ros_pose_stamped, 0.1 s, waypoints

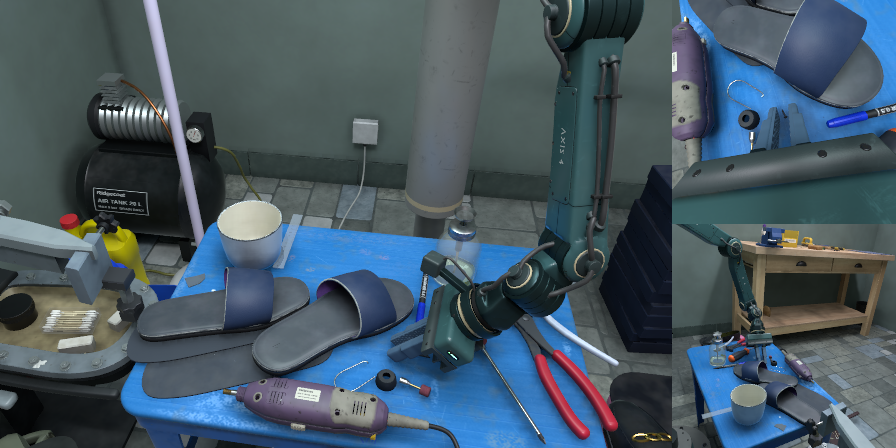R 411 -48 16, -10 -66 -74, -99 14 1, 14. Camera 894 -66 624, -77 -12 -63, -15 99 0
pose: {position: {x: 0.4113, y: -0.0475, z: 0.0164}, orientation: {x: 0.614, y: -0.704, z: 0.233, w: 0.271}}
gripper: {position: 0.0144}

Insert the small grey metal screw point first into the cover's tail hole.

pose: {position: {x: 0.4089, y: -0.0495, z: 0.0193}, orientation: {x: 0.687, y: -0.634, z: 0.259, w: 0.243}}
